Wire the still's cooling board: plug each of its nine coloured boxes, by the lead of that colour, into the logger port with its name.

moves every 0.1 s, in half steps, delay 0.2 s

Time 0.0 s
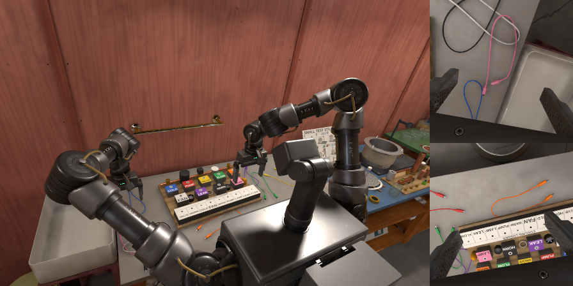C531 R547659442500600500410500456110e609563432 L427684425500600500410500456110e425603364

hold
R500494500 L500494500
R500480500e500482500 L500480500e500482500
R500462500e501464498 L500462500e500462500
R501450498e501452498 L502448501e500450500
R501448498e501452498 L501448498e500452500
R500452500e500454500 L501452498e500454500
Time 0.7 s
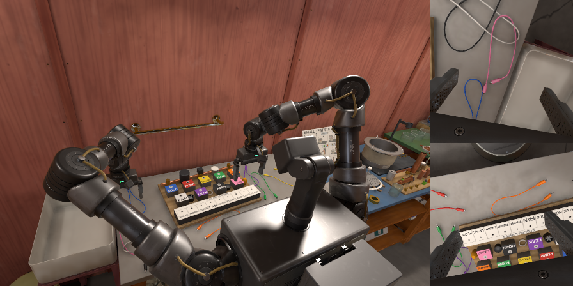C531 R547655442500600500410500456110e609560432 L427680425500600500410500456110e425599364

R499466502e497458505 L500466500e497460501
R500486500
hold
hold
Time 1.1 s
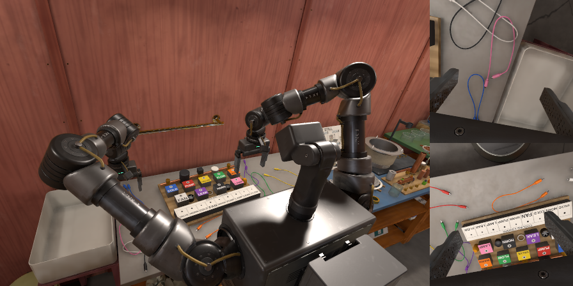C531 R547646442500600500410500456110e609551432 L427671425500600500410500456110e425590364

L500498500
hold
hold
hold
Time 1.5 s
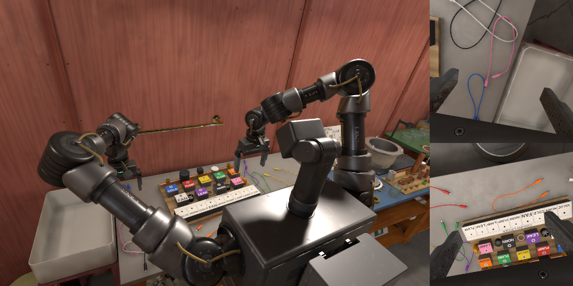C531 R547646442500600500410500456110e609550432 L427671425500600500410500456110e425590364

R501500503500504500500
R501500503500508500500
R500498504500514500500
R501498506500518500500
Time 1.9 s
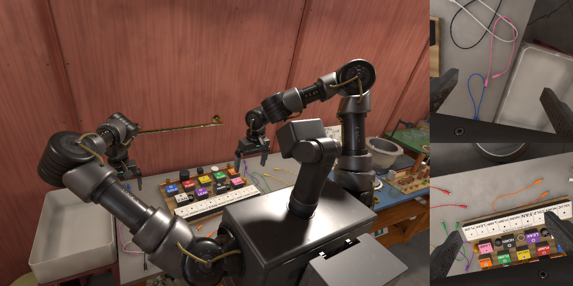C531 R547646442500600500410500457110e609550432 L427671425500600500410500456110e425590364

R500498507500524500500
R502498508502530501500
R501496510502536501500
R501496513501540503500e505500503
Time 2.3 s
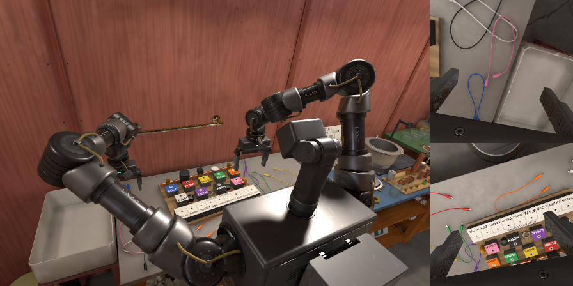C531 R547646443500600500405500468110e609550433 L427671425500600500410500456110e425590364

R500496514499546502500e503502502
R502496515499550502500
R502496515500556500500
R503496518502560501500
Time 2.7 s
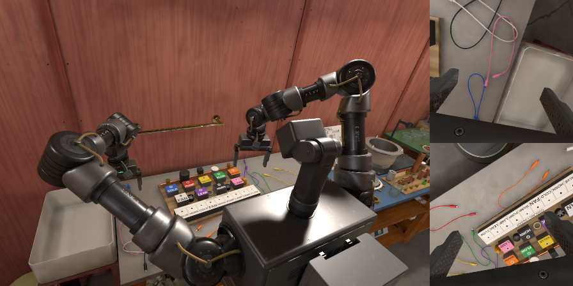C531 R547645446499600500400499494110e610550434 L427671425500600500410500456110e425590364

R504496519501564503500e505502508
R503496521501568503500e507502507
R503496521499572502500e505504508
R505496522499578502500e505506510
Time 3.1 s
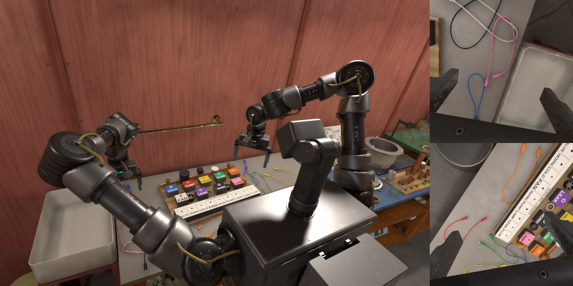C531 R547644449499600501406498534110e611551436 L427671425500600500410500456110e425590364

R507496523499580502500e507504511
R506496525501584503500e507504511
R507496526499586502500e507506511
R507496526498590503500e509508513
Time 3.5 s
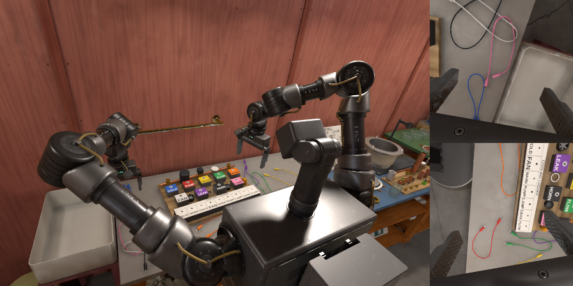C531 R548643453498600501434498575110e612552437 L427671425500600500410500456110e425590364

R509496527498592503500e509506513
R509496527499594502500e509506513
R509496527499596502500e507506511
R512496526499598502500e509508513
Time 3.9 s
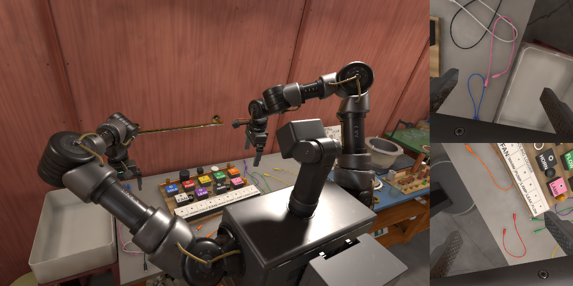C531 R550643458497600502488498599110e614553440 L427671425500600500410500456110e425590364

R511496528498600503500e509506513
R513498527498600503500e509508513
R513498527498600503500e509508513
R515498526497600501500e509508513
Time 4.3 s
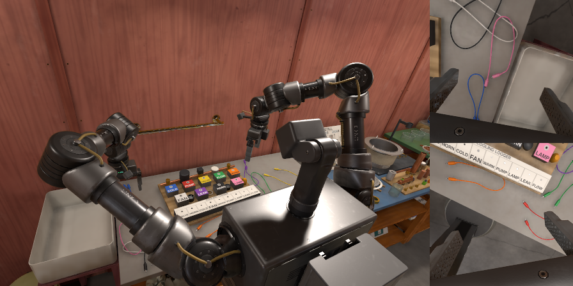C531 R551642464497600502551499586110e616555442 L427671425500600500410500456110e425590364

R513498527496600502500e507508511
R516500527496600502500e509508513
R515500526499598502500e509508513
R516498524499598502500e507508511
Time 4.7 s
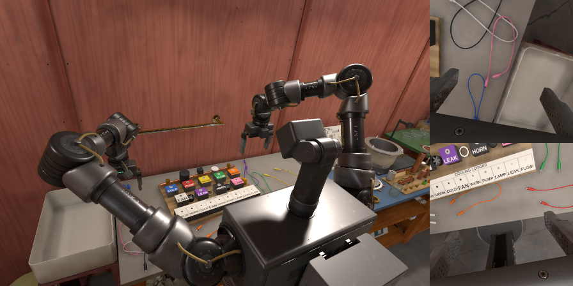C531 R554642470497600502596502526110e618557445 L427671425500600500410500456110e425590364

R516498524497596501500e507508511
R517500522497594501500e508508510
R517500522497592501500e507506511
R517502522497592501500e508508510
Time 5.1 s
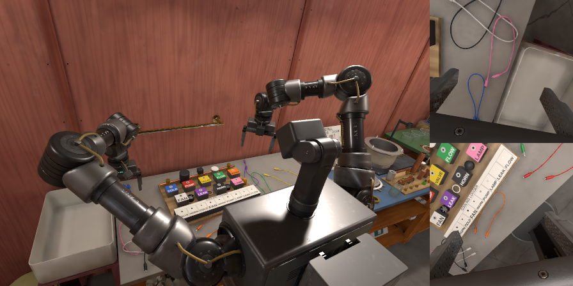C531 R557642474497600503595503469110e619558447 L427671425500600500410500456110e425590364

R518500521497588501500e508508510
R516502520497584501500e508508510
R516500520499582502500e508506510
R515502517500576500500e508506510
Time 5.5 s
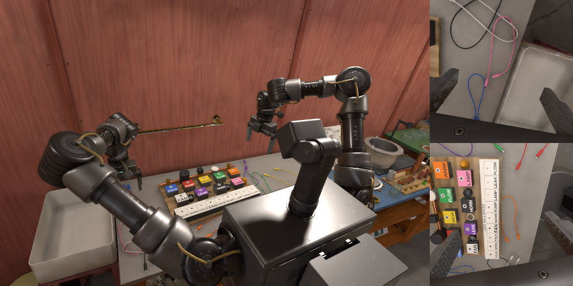C531 R560642478498600502560502420110e620560449 L427671425500600500410500456110e425590364

R516502515498572499500e506506509
R515502514497568501500e505506508
R515502514497564501500e506506506
R513502513500560500500e506506506
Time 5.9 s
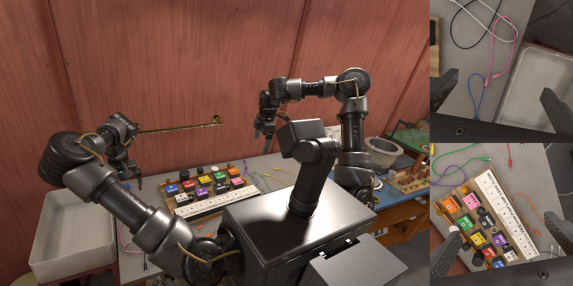C531 R563642482499600502512502401110e622561451 L427671425500600500410500456110e425590364

R511500512500554500500e503506507
R511500509498550499500e503504507
R509502508498546499500e504504505
R509502508498540499500e502504504
